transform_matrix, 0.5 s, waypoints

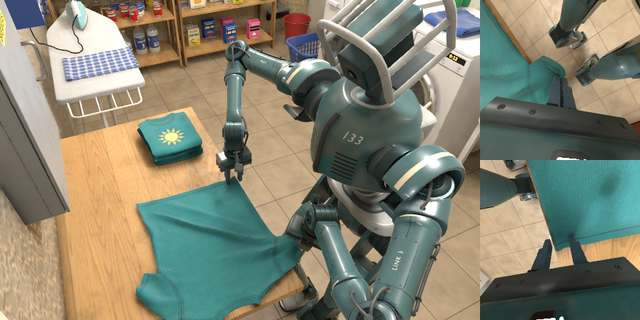R 265 -287 14, 1 -1 -100, 100 -2 1, 33. L 207 52 36, -3 -31 -95, -67 71 -21, 2. Base. Camera 622 536 928, -31 -67 -68, -91 42 0
right matrix: 0.018 1.000 0.014 0.265 1.000 -0.018 -0.006 -0.287 -0.006 0.014 -1.000 0.014; gripper: 0.033
left matrix: -0.743 -0.669 -0.029 0.207 -0.628 0.712 -0.314 0.052 0.231 -0.215 -0.949 0.036; gripper: 0.002
base: 0.000 0.000 0.000

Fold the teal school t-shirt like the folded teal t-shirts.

right matrix: 0.018 1.000 0.011 0.277 1.000 -0.018 -0.003 -0.288 -0.003 0.011 -1.000 0.012; gripper: 0.010
left matrix: -0.744 -0.668 -0.030 0.208 -0.627 0.713 -0.314 0.052 0.231 -0.215 -0.949 0.036
